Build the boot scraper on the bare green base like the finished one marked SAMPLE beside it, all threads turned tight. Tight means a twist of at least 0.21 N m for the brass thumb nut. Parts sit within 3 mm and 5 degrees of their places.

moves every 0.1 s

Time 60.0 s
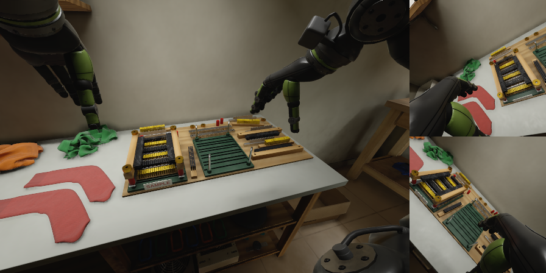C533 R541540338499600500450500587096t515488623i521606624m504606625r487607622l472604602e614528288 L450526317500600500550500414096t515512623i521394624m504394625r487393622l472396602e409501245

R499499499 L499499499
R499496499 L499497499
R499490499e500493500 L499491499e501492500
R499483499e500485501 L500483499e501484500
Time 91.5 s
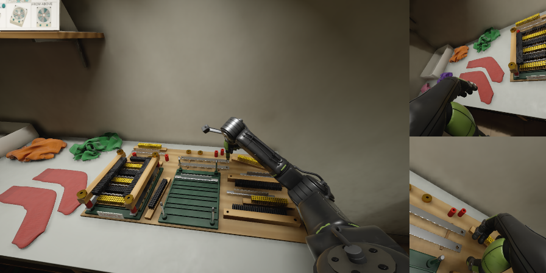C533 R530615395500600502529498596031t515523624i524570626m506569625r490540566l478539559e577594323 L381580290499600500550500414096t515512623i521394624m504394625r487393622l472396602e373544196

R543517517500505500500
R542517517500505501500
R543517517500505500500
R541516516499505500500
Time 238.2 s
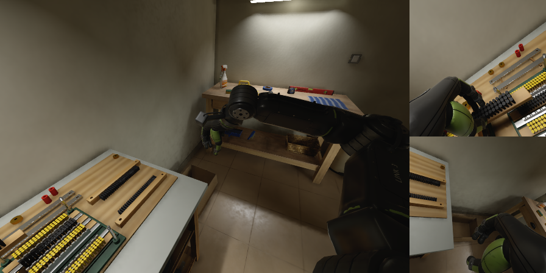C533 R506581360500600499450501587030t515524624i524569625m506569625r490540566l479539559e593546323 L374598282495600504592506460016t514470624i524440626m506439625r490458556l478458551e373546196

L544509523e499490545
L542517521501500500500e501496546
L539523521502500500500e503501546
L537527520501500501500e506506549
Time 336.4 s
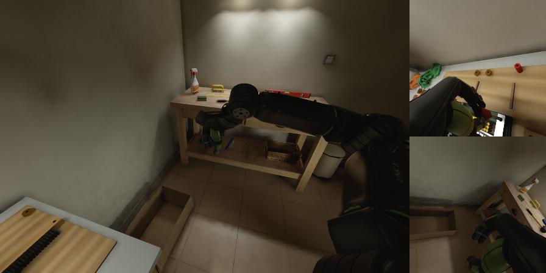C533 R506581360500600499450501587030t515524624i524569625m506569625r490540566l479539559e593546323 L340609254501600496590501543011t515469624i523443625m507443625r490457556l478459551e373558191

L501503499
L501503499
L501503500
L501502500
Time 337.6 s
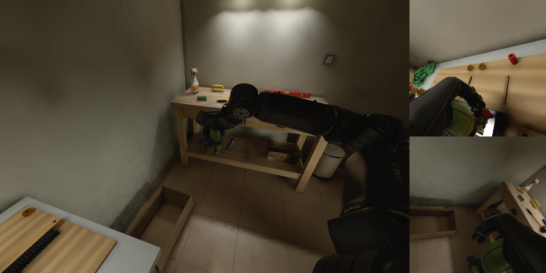C533 R506581360500600499450501587030t515524624i524569625m506569625r490540566l479539559e593546323 L340623254501600496591501542011t515469624i524443625m507443625r490457556l478459551e373561192

L501515499
L501507499
Li499506498m499508496
hold
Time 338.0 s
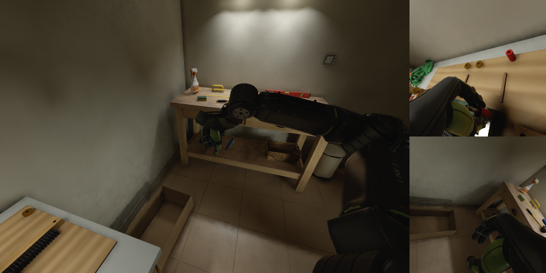C533 R506581360500600499450501587030t515524624i524569625m506569625r490540566l479539559e593546323 L340626254501600496591501542011t515469624i524443625m506443625r490457556l478459551e373562193

hold
Lt500493498i499503499m500504498
Lt500501500i499500500m501500500
Lt500502500i500498500m500498500
Lt500504500i500496500m500496500
Lt500509500i500488500m500488500r500501502l500501502
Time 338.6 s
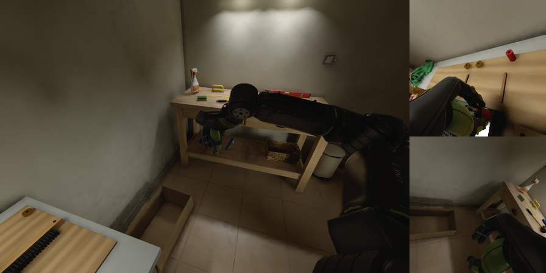C533 R506581360500600499450501587030t515524624i524569625m506569625r490540566l479539559e593546323 L340626254501600496591501542016t515471624i524440625m506441625r490457556l478459551e373562193

L501496499i500487500m500487500r500504503l500501504
L501482499t500503500i500492500m500492500r500501505l500501503
L499466500500501500500i500498500m500498500r500501503l501501505
L492459503500503500500t500498500i500501500r500500502l501501504e499488499
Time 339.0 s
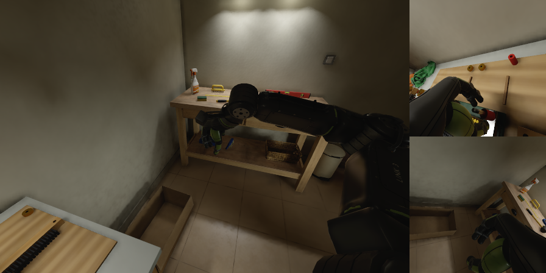C533 R506581360500600499450501587030t515524624i524569625m506569625r490540566l479539559e593546323 L340619254501600496591501541033t515478624i524429626m506429625r490459560l478460555e373560191

L484462508500506500500r500499504l501501504
L472485514501510500500r500500504l500500502
L462511520502513500500
L458524521502514501500
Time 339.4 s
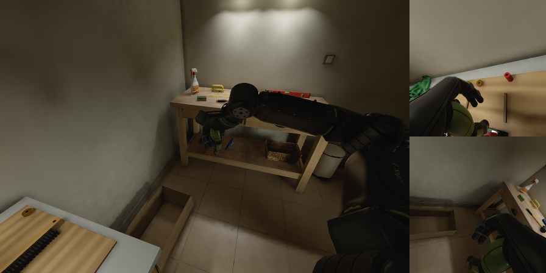C533 R506580360500600499450501587030t515524624i524569625m506569625r490540566l479539559e593546323 L327612261501600497596500528032t515476624i524430626m506430625r490459565l478461559e372558195

L458528520502515501500r500501501
L458528520502515501500
L459527520502515501500r500500501e500509528
L465523517502513501500
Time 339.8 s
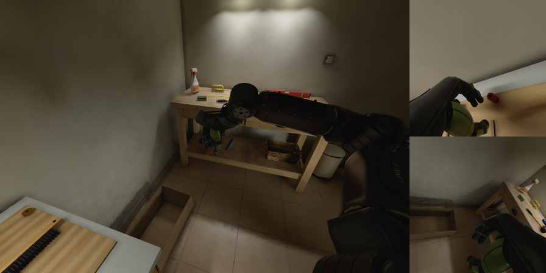C533 R506580360500600499450501587030t515524624i524569625m506569625r490540566l479539559e593546323 L309625270501600498600499506032t515476624i524430626m506430625r490460566l478461559e372562206

L473517513502510502500
L486510507
L496503501
hold
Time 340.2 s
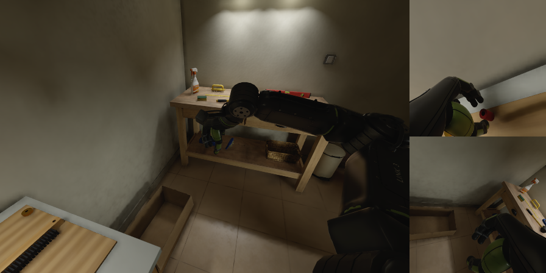C533 R507580360500600499450501587030t515524624i524569625m506569625r490540566l479539559e593545323 L301629273500600500600500497032t515476624i524430626m506430625r490460566l478461559e372565212

hold
hold
L501499500500501500500
L501502500t500499500i500501500m500501500
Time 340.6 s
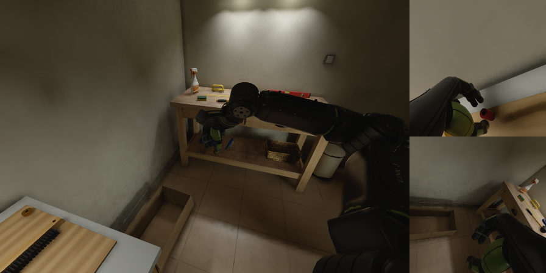C533 R507580360500600499450501587030t515524624i524569625m506569625r490540566l479539559e593545323 L301629273500600500600500496032t515476624i524430626m506430625r490460566l478461559e372565212

L502507500
L502511500500501499500
L501511500
L501508499500500500500
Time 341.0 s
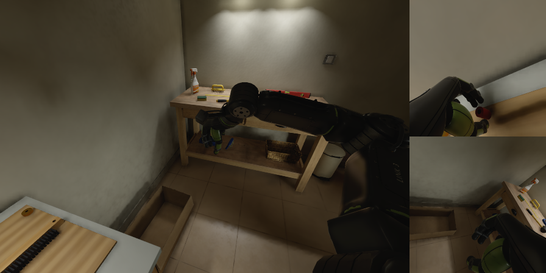C533 R506580360500600499450501587030t515524624i524569625m506569625r490540566l479539559e593545323 L301634273501600500600499495030t515476624i524431626m506431625r490460566l478461559e373567213

hold
hold
hold
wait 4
L501498499t500496500i500505500m500505500
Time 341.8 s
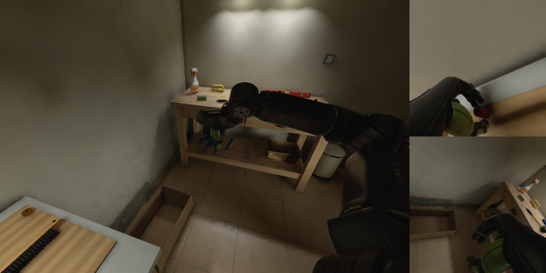C533 R507580360500600499450501587030t515524624i524569625m506569625r490540566l479539559e593545323 L301635273500600500600500495030t515475624i524431626m506431625r490460566l478461559e373567213

hold
Lt500496500i500506500m500505500
Lt500496500i500506500m500505500
Lt500496500i500506500m500505500
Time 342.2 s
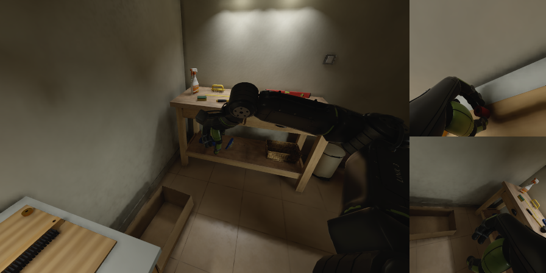C533 R507580360500600499450501587030t515524624i524569625m506569625r490540566l479539559e593545323 L301635273500600500600500495017t515470624i524439626m506438625r490460566l478461559e373567213

Lt500496500i500506500m500505500
Lt500498500i500506500m500505500
Lt500497499i500502499m500501499
Lt501491497i499503498m500503498r500500498l501500499
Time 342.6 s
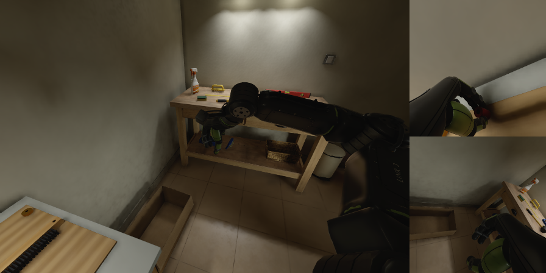C533 R507580360500600499450501587030t515524624i524569625m506569625r490540566l479539559e593545323 L301635273500600500600500495014t515470625i524442626m506440625r490460566l478461559e373567213

Lt501485495i499505497m500504497r500500497l501500497
L506492500i498507497m499506497
L515479500r500500497l500500497
L528475500500501500500r500500497
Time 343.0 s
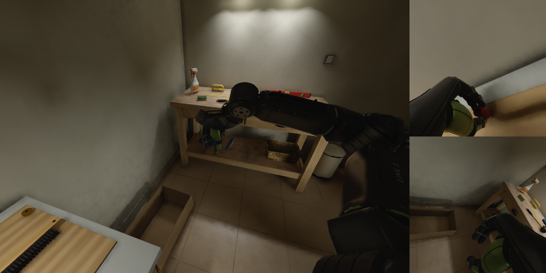C533 R507580360500600499450501587030t515524624i524569625m506569625r490540566l479539559e594545323 L306630273500600500600500495011t515467624i523442625m506440625r490460562l479461556e372565210

L544481500t502488497l500500498
L553488501500501500500r500500497l501499498e500492476
L555490501e500493483
L555490501499501499500t502487496r500499497l500499498e500493488
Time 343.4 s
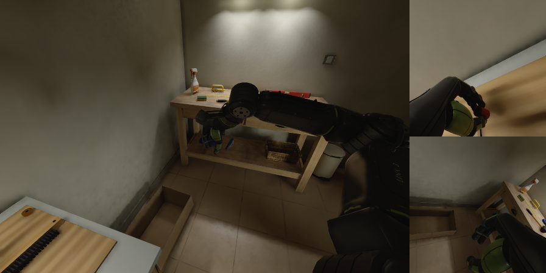C533 R506580360500600499450501587030t515524624i524569625m506569625r490540566l479539559e593545323 L328624274499600500600501494011t515467624i523442625m506441625r491460559l479460553e372561200

L556491501
L555491501500501499500
L556490501500502499500r499499498l500499499
L556491501
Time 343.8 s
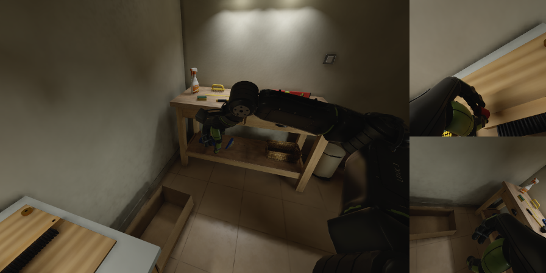C533 R506579360500600499450501587030t515524624i524569625m506569625r490540566l479539559e593545323 L352619275499600500600501492011t515467624i523442625m506441625r490459557l478459552e372560196

L555491502499501499500
L555491502499501499500r500498499l500500499
L555491501499501499500
L551491501e499498522
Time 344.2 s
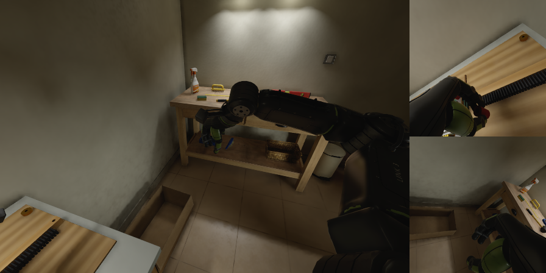C533 R506579360500600499450501587030t515524624i524569625m506569625r490540566l479539559e593545323 L375616276500600500600500490011t515467624i523442625m506441625r490457556l478458551e371560202

L543493501499501499500e499496522
L530495501e500499518
L513498500
L502499499500500500500
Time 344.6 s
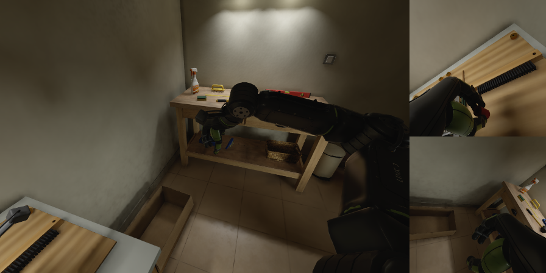C533 R506580360500600499450501587030t515524624i524569625m506569625r490540566l479539559e593545323 L385615276500600499599500490011t515467624i523442625m506441625r490457556l478458551e371560208

hold
hold
B498503502
B490512509
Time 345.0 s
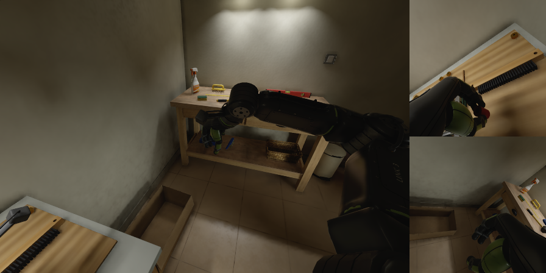C533 R506580360500600499450501587030t515524624i524569625m506569625r490540566l479539559e593545322 L385615276500600499599500490011t515467624i523442625m506441625r490457556l478458551e371560208

L500499498 B480525519
B472535526
B467540530
B468538529
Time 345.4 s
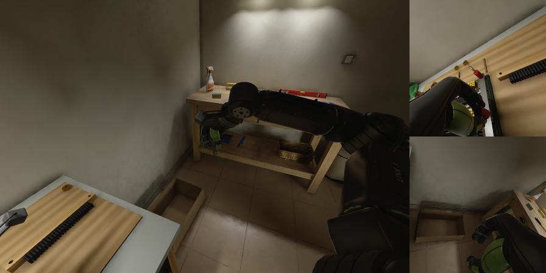C533 R506579359500600500450500586030t515524624i524569625m506569625r490540566l479539559e596545325 L385615275500600500599500490011t515467624i523442625m506441625r490457556l478458551e373560212

B474532524
B483521516
B493508507
hold
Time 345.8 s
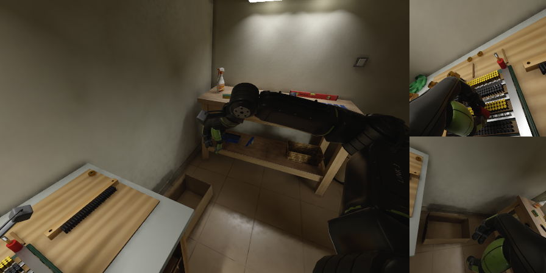C533 R507580362500600500450500587030t515524624i524569625m506569625r490540566l479539559e595546325 L386615278500600500599500489011t515467624i523442625m506441625r490457556l478458551e373560212

hold
hold
hold
hold
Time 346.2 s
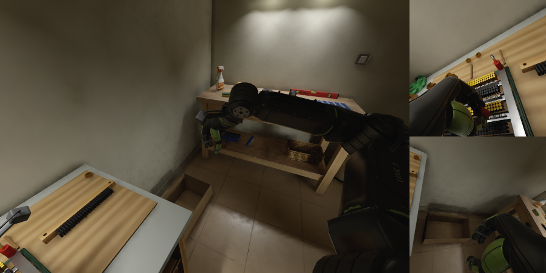C533 R506580360500600499450501587030t515524624i524569625m506569625r490540566l479539559e593545323 L385615276500600499599500490011t515467624i523442625m506441625r490457556l478458551e371560208

hold
hold
hold
hold
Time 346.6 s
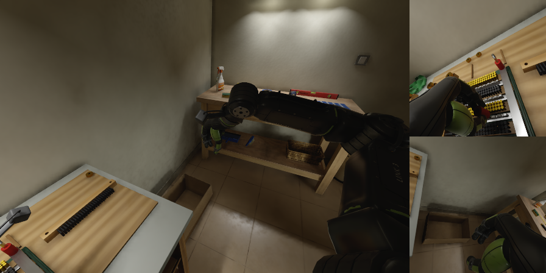C533 R506580360500600499450501587030t515524624i524569625m506569625r490540566l479539559e593545323 L385615276500600499599500490011t515467624i523442625m506441625r490457556l478458551e371560208

L511494499
L523489499
L532485500500501500500e501491523
Re500500500 L537483500e503481530
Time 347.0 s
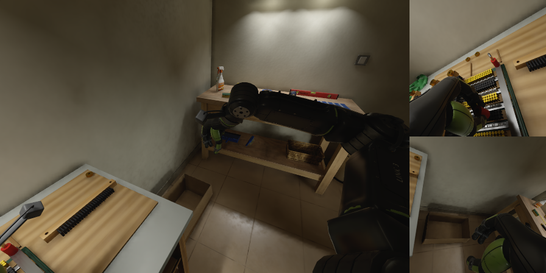C533 R506580360500600499450501587030t515524624i524569625m506569625r490540566l479539559e593545323 L396610277500600500599500489011t515467624i523442625m506441625r490457556l478458551e372559215

L539483500499501500500e505475533
L538484500499501500500e509475536
L533491500500501500500e509478531
L524499499e509484524
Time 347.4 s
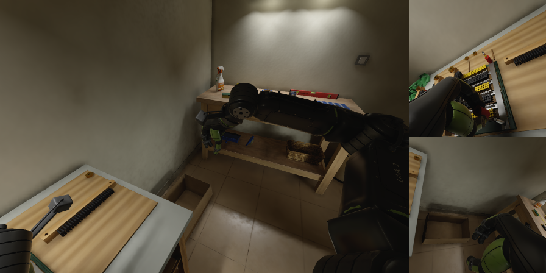C533 R506580360500600499450501587030t515524624i524569625m506569625r490540566l479539559e593545323 L411606277500600500599500487011t515467624i523442625m506441625r490457556l478458551e375548229

L513501499e506492514
hold
hold
Lt501487496i499508498m501505499
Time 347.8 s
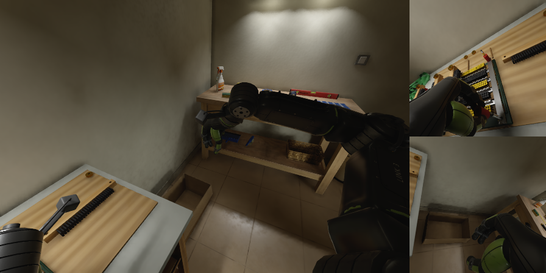C533 R506580360500600499450501587030t515524624i524569625m506569625r490540566l479539559e593545323 L413606277500600500599500487011t515467624i523442625m506441625r490457556l478458551e377546233

hold
hold
L500500498
L499501498m499507497
